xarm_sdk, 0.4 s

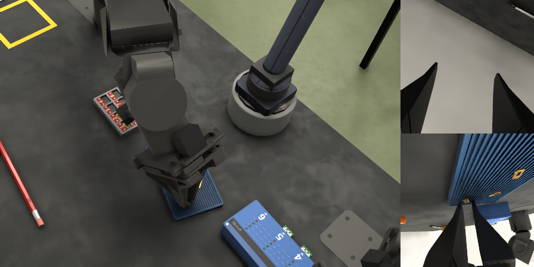R 200 45 869, -2 68 -74, -100 -3 0, 13. L 285 269 997, 84 -31 -44, 17 92 -35, 75. Camera 437 245 1457, -45 -36 -82, -73 67 10
right.set_servo_cartesian([199.9, 44.7, 868.7, 179.8, 42.5, -88.4])
right.set_gripper_position(151)
left.set_servo_cartesian([285.3, 269.3, 996.8, -141.7, 56.0, -156.9])
left.set_gripper_position(850)

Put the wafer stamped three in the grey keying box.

right.set_servo_cartesian([199.1, 46.5, 868.7, 181.3, 42.2, -87.4])
left.set_servo_cartesian([285.3, 269.2, 996.7, -141.7, 56.0, -157.0])
